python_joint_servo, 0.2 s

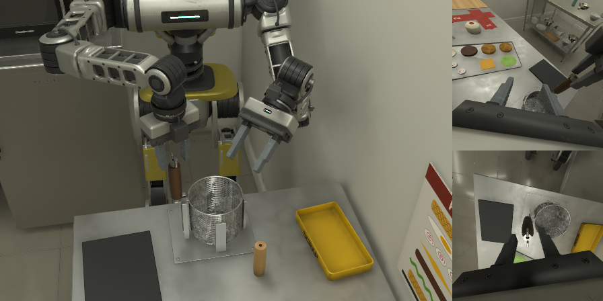R joints 99 12 -86 67 -84 98 -155, 520 -42 1096, 1 0 -100, -50 86 0, 44. L joints 43 8 -7 105 42 -95 165, 561 105 1118, 59 -56 -58, -69 -73 0, 57. Torso joints 457. Camera 1418 -7 1891, -75 6 -65, 9 100 0
right.servo_j([1.729, 0.214, -1.503, 1.170, -1.469, 1.717, -2.699])
right.gripper.move(0.044)
left.servo_j([0.758, 0.142, -0.120, 1.831, 0.727, -1.654, 2.879])
left.gripper.move(0.057)
torso.move(0.457)

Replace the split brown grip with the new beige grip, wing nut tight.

right.servo_j([1.736, 0.212, -1.516, 1.165, -1.457, 1.713, -2.180])
